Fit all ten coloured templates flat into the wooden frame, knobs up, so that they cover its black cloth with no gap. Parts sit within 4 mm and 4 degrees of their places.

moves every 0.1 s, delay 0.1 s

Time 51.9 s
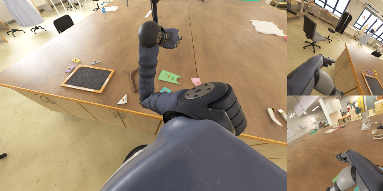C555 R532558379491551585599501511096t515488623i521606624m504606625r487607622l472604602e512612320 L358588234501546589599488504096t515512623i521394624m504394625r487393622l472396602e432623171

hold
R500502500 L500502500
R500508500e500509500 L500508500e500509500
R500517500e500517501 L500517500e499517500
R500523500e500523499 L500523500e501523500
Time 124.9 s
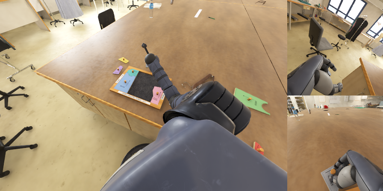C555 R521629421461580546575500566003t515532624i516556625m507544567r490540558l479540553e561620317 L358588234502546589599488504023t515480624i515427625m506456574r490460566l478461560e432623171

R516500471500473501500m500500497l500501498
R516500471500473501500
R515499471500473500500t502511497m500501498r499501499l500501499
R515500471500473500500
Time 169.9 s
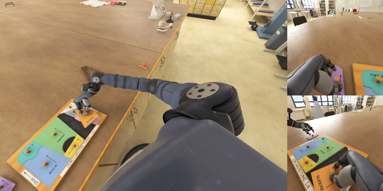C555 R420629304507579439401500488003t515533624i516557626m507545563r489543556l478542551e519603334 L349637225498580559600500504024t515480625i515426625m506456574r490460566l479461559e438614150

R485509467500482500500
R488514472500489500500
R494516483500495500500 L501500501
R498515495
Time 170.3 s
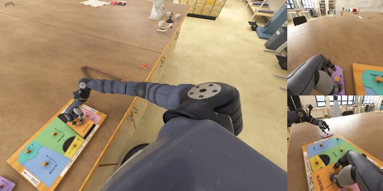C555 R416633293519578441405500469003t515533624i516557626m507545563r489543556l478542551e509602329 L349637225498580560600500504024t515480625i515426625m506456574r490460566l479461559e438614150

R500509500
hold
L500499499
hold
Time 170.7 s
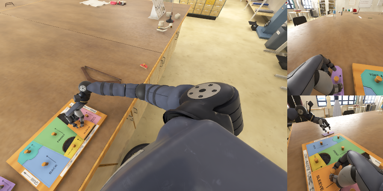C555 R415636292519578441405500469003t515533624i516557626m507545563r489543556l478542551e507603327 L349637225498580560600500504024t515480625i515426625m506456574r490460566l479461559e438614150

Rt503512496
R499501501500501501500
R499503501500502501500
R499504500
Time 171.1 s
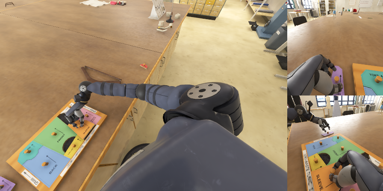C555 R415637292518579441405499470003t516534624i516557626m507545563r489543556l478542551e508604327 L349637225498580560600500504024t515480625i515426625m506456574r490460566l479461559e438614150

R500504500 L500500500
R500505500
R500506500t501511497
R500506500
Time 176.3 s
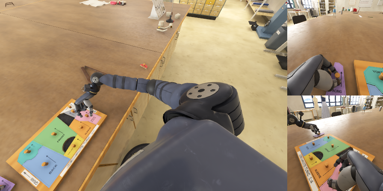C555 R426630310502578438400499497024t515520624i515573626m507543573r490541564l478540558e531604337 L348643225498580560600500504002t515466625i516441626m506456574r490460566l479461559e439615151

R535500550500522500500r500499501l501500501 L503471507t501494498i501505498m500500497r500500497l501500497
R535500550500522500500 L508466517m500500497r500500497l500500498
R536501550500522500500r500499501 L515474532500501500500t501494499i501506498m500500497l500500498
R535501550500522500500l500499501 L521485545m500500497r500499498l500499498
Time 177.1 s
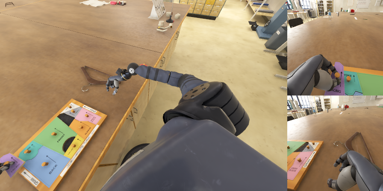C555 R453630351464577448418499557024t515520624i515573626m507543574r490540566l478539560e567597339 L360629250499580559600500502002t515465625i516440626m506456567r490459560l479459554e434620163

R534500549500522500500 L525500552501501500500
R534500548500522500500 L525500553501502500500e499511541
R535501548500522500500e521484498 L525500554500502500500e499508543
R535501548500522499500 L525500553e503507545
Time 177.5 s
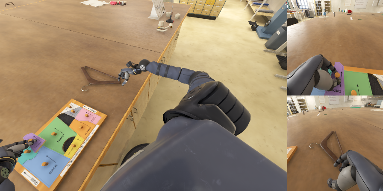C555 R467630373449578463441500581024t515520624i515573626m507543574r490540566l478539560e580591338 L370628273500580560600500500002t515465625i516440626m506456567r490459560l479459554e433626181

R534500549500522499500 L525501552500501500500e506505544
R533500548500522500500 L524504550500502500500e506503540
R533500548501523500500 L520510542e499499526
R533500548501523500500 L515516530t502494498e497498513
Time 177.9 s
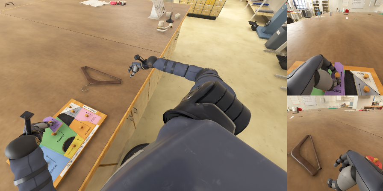C555 R482630395440578481470500595024t515520624i515573626m507543574r490540566l478539560e586586337 L381629295501580560600500498002t515465625i516440626m506456567r490459560l479459554e435628200

R532500547500522500500 L507518514t502493498i500507498e500500503
R531500547500522499500 L502515504t502494498i501506498r499499499l500500499e503501498
R530501546500524499500 Li501506498
R530502543500524500500 L500502500
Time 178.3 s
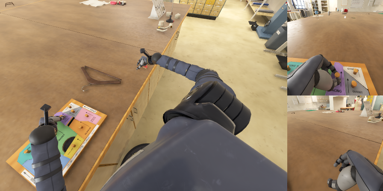C555 R497630419437578504507500600024t515520624i515573626m507543574r490540566l478539560e583589337 L385636304502580560600500497002t517465625i516440625m506456567r490458559l479459554e435628203

R527507538500518500500
R521511533500511499500
R512515520500506499500
R503515508 L500500499
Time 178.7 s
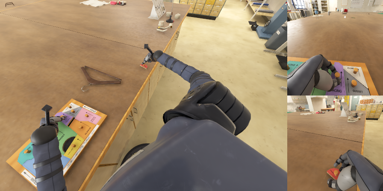C555 R507633434440578518529501596024t515520624i515573626m507543574r490540566l478539560e579592338 L385636304502580560600500497002t517465625i516440625m506456567r490458559l478459553e435628203

R500510501501500500500
hold
hold
hold
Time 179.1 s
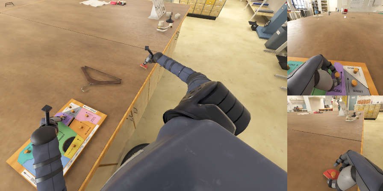C555 R508637436440578519531500595024t515520624i515573626m507543574r490540566l478539560e576594337 L385636304502580560600500497002t517465625i516440625m506456567r490458559l478459553e435628203

L499502502500499500500
L499504503
L501504503501500504500
L503504501502500508500
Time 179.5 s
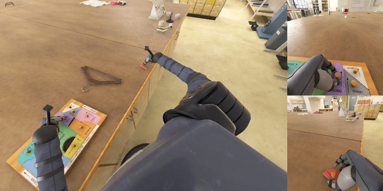C555 R508637436440578519531500595024t515520624i515573626m507543574r490540566l478539560e576594337 L385638304501580560600501498002t517465625i516440625m506456567r490458559l478459553e435628203

L503505499501500506500
L501505499
L499504500t499495499r500500501l500500501
R500500501 L500503500
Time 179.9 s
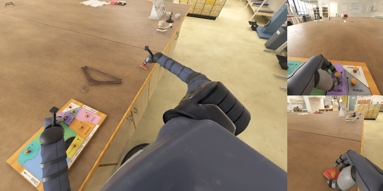C555 R508637436440578519531500595024t515520624i515573626m507543574r490540566l478539560e576594338 L385639305495579561600508498002t518465624i516440625m506456567r490458559l478459553e437629202

L501502500t498494498i501508498l501500500
R500500500 L502502500t497493498i501509498m500500499r500500499l501500499
L502502500500500500500t498492498i502511497m500500498r500499498l500499498
Lt498491497i502512496m500499498r500499497
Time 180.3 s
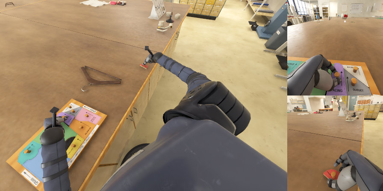C555 R508637436440578519531500595024t515520624i515573626m507543574r490540566l478539560e576594337 L386640305495579561600508498001t518464624i516440626m506456566r490458559l478459553e438629201

L500502500499500498500t498491497i502513495m500499498l500499498
L499503500499500496500t498490497i502514495
L498504500499500495500i502513496m500500499r500499499
L498505500498500495500m500500499
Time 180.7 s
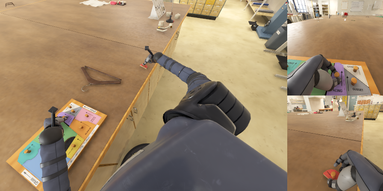C555 R508637436440578519531500595024t515520624i515573626m507543574r490540566l478539560e576594338 L386640305499579561600503498001t518464624i516440625m506455564r490457556l478458551e437629202

L498505500
L499506500
R498501500 L499506500499500499500
hold
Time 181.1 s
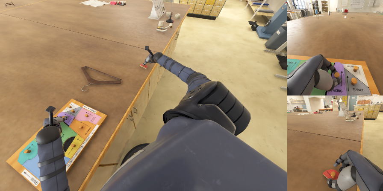C555 R508637436440578519531500595024t515520624i515573626m507543574r490540566l478539560e576594338 L385640305501580560600500498001t518464624i516441626m506455563r490457556l478458551e436629203

hold
R499500501
L499505499t497489497
L498503497
L497500495499499500500
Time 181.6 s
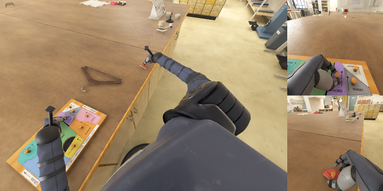C555 R508637436440578519531500595024t515520624i515573626m507543574r490540566l478539560e576594338 L385640305501580560600500498002t518465625i516441626m506455563r490457556l478458551e436629203

hold
Lt498492497i502509497
L500501500t497495498i501506498m500501501r500501501
L500502501m500501502l501501501
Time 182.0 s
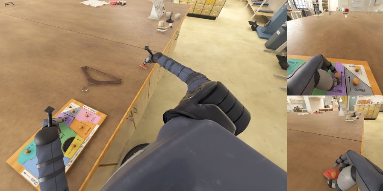C555 R508637436440578519531500595024t515520624i515573626m507543574r490540566l478539560e576594337 L385640303501580559600500499002t516465625i516441626m506455563r490457556l478458551e436629202

L500504502m500501503r500501502l501501502
L500504502
hold
L501502501t499493498i501507498
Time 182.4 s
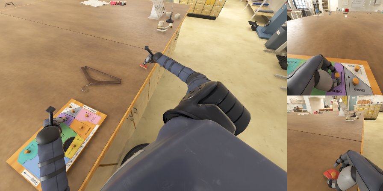C555 R508637436440578519531500595024t515520624i515573626m507543574r490540566l478539560e576594338 L385641304501580559600500499002t515466625i516441625m506456566r490458558l479459553e437629203

R501500500 Lt500492498i502508498
Lt500491498i502510497m500499499r500500499l500500499
R500501500t499504500i500495500 Lt500493498i501508497
R500506501t499505500i500494500 Lt500498499i500503499m500500499
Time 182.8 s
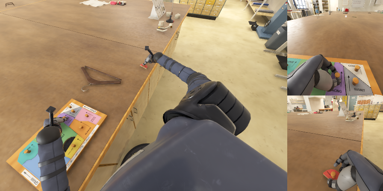C555 R509637436440578519531500595022t515521624i515572626m507543574r490540566l478539560e576594338 L385641304501580559600500499002t516465625i516441626m506455565r490458558l478459552e437629203

R500511502t500505500i500494500 Lt500501500i500499500m500501501r500500501l500500501
R500512502t500505500i500494500 L500501501499500500500t500503500i500498500r500500501
R500512501t500504500i500494500 Lt499504500i499497500
R500509500t500504500i501493500 L500499501t499505500i499496500
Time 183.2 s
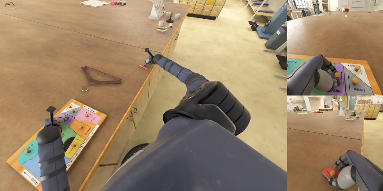C555 R509642437440578519531500595012t515527624i515564626m507543574r490540566l478539560e575596337 L385641304501581559600500499005t516467624i516438626m507456566r490458559l478459553e437629203

R500505500t500505500i501493500 L500497500t499514500i499489500m500500502r500501503l501501502
Rt500505500i501493500 L500489500t499515500i500489500m500499504r500501505l501502503
R499500499t500505500i501493500 L500478499t500508500l500501502e491497503
Rt500501499i500497499 L498466495m500499503r500501503l500500502
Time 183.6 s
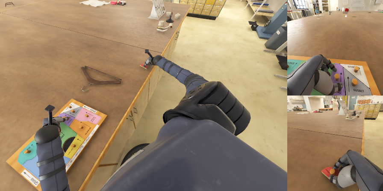C555 R509643437440578519531500595005t515531625i516558626m507543574r490540566l478539560e574596337 L385638304501581559600500499024t515480624i515428626m507456569r490459562l479461556e436629204

Rt501505498i501493497m500500499r500501499l501501499 L494458489t500499500m500501504r500500502l500500502
Rt501510497i502490496m500500497r500500497l501500497 L489457476500498499500r500500502
R500498500t501513497i502489496l501500497 L484461464500496499500m500501503l500500502
R500491500m500500497r500500497l501500497 L481469456500495500500e486495480
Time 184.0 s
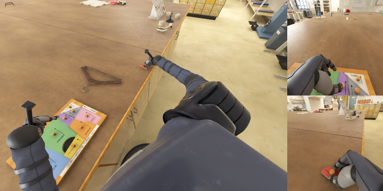C555 R509643436440578519531500595003t515532624i517556626m507543572r490540564l479539558e574597337 L382621297500581559600500501024t515480624i515426626m507456573r490459565l478461558e430626204

R499481499i501488496m500500497r500500497l501500497 L480475454501494500500e487495476
R495471492500499500500m500500497r500500497 L482479458501495500500l501500501e490495478
R490467483500497500500m500500497r500500497l500500498 L485482465500496500500e492495482
R483474471500492500500 L489487475
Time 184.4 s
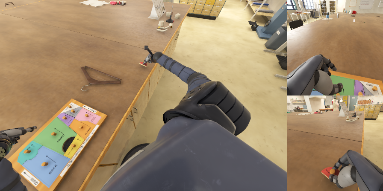C555 R507634434440578519530500596003t515532624i516556626m507543569r490540561l479539555e577594337 L374610278495580560600500509024t515480624i515426626m507457574r490459566l479461559e425624196

R475486461500486500500m500500497r500501497l500501498 L492492483
R473494460500482500500e516488498 L496496491
R474498462499481500500m500500497 L498499497
R473500460499481500500r500501499l500501499
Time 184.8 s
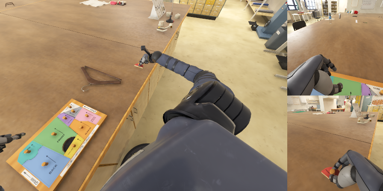C555 R497628418438578506509499600003t515532624i516556626m507544566r490540558l479540552e584590336 L371607272495580559600500510024t515480624i515426626m507457574r490459566l479461559e423623191

R470500456500482500500
R469500453500483500500m500501498r500501499l500501499
R469500452500483500500
R469500452500483501500
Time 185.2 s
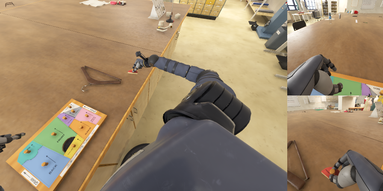C555 R484628398439578490483500599003t515532624i516556626m507544563r490541557l478541551e586588336 L371607272494580559600500510024t515480624i515426626m507457574r490459566l479461559e423623191

R469500452499483501500r499502499
R469500453499483500500
R469499453500483500500
R468499452500484500500
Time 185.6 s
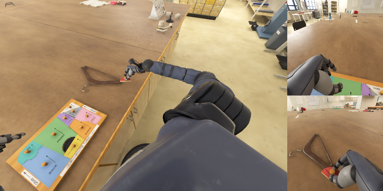C555 R471628377443578475459500591003t515532624i516556626m507545563r490543556l478541551e584590336 L371607272494580559600500510024t515480624i515426626m507457574r490459566l479461559e423623191

R467499452500484500500e482510504
R467500452500483500500
R468500453499483500500
R468500452499484500500
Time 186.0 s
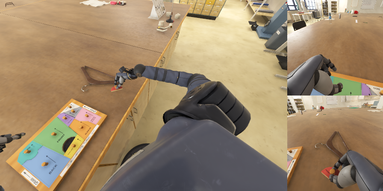C555 R456628353452578460436500577003t515532624i516556626m507545563r490543556l478541551e574597337 L371607272494580559600500510024t515480624i515426626m507457574r490459566l479461559e423623191

R468499452500484501500
R468499452500483501500
R468500452500483500500
R467500452500484500500
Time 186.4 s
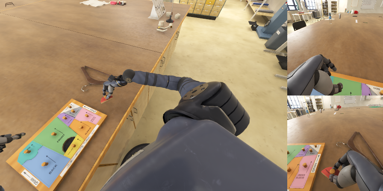C555 R442628331463578449419500558003t515532624i516556626m507545563r490543556l478541551e560603337 L371607272494580559600500510024t515480624i515426626m507457574r490459566l479461559e423623191

R467500452500484500500
R468500452500484500500
R468499452500483500500
R468499452500483500500
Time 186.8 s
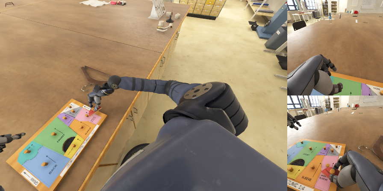C555 R429628310477578442407500537003t515532624i516556626m507545563r490543556l478541551e541607336 L371607272494580559600500510024t515480624i515426626m507457574r490459566l479461559e423623191

R467499451500484500500
R467500451500484500500
R468500451500484500500
R469501453500484500500
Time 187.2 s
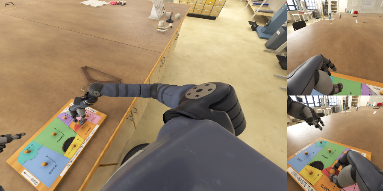C555 R417628291491578438401500515003t515532624i516556626m507545563r490543556l478541551e526608332 L371607272494581559600500510024t515480624i515426626m507457574r490459566l479461559e423623191

R470503456500484500500
R475509463500489501500
R482515472500494501500
R491517485
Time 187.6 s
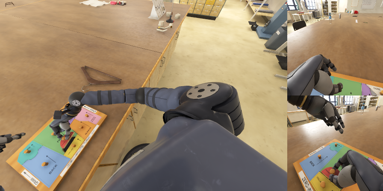C555 R406631274503578437400500496003t515532624i516556626m507545563r490543556l478541551e507607323 L371607272494580559600500510024t515480624i515426626m507457574r490459566l479461559e424623191

R498514496e499502496
R501509501
R500503501
hold
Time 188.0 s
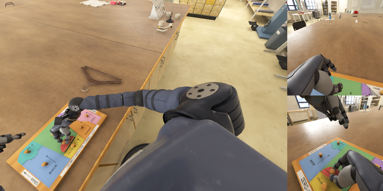C555 R404636271503578438400500495003t515532624i516556626m507545563r490543556l478541551e504608320 L371607272494580559600500510024t515480624i515426626m507457574r490459566l479461559e423623191

hold
R499502501499502500500
R499504501497503501500
R500505501498503501500
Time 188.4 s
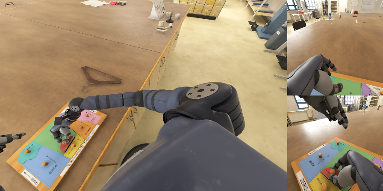C555 R403637271502577437400500497003t515532624i516556626m507545563r490543556l478541551e504608320 L371607272495580559600500510024t515480624i515426626m507457574r490459566l479461559e423623191

R500504501
R500505500500500500500
R500506499
R500506499
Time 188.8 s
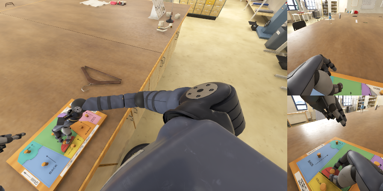C555 R403639271500576435400499498003t515532624i516556626m507545563r490543556l478541551e506609319 L371607272494580559600500510024t515480624i515426626m507457574r490459566l479461559e423623191

R500505500
R501504501
R502502502
hold
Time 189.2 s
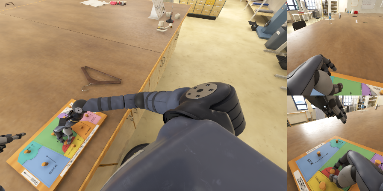C555 R404641271500576435400499498003t515532624i516556626m507545563r490543556l478541551e506610318 L371607272494580559600500510024t515480624i515426626m507457574r490459566l479461559e423623191

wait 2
Rt501506498i501494498
R500500500499500500500t499500500i500499500
Rt500498500i500501500
R500499500t500497500i500503500
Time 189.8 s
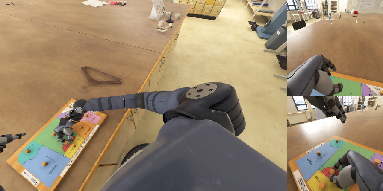C555 R404641272500576435400499498005t515531625i516557626m507545563r490543556l478541551e506610319 L371607272494580559600500510024t515480624i515426626m507457574r490459566l479461559e423623191

R500498500t500497500i499504500
R500496500t500493500i499510499m500500502r500499502l500499502
R500489500t500489500i499515499m500499507r501497503l501497503
R501479500t500493500m500499505r500499505l501498505
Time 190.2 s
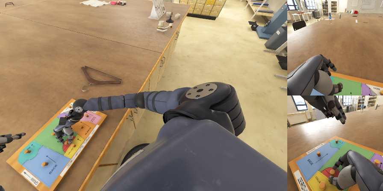C555 R404640272500576435400499498014t515525625i515564626m507544564r490542557l478541552e506610319 L371607272494580559600500510024t515480624i515426626m507457574r490459566l479461559e423623191

R504466504i500506500m500498505r500499503
R509458509500502500500m499500506r500500502l500500502
R519458519500510500500r500500502l500500502
R528463527500518500500r500500502
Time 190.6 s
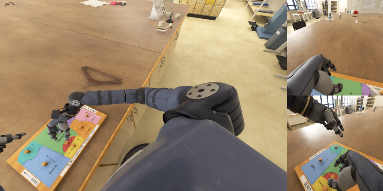C555 R408623276496576435400499505024t515520625i515573625m506543573r490541562l478539556e510606326 L371607272495580559600500510024t515480624i515426626m507457574r490459566l479461559e424623191

R532471530500524500500r500500502 L501499500
R532479529499526500500r500500502l501500502
R530483527499523499500r500500502
R526484525500518499500r500500502
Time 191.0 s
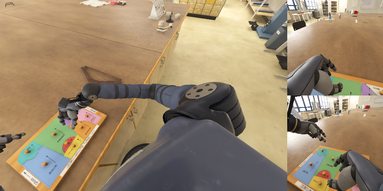C555 R419613287475576439407499536024t515520625i515573625m506543574r490541564l479539559e523608331 L371607272495580559600500510024t515480624i515426626m507457574r490459566l479461559e423623191

R520488520500510500500m500500501l500500501
R514493514500504500500r500499501
R506497507
R502499502
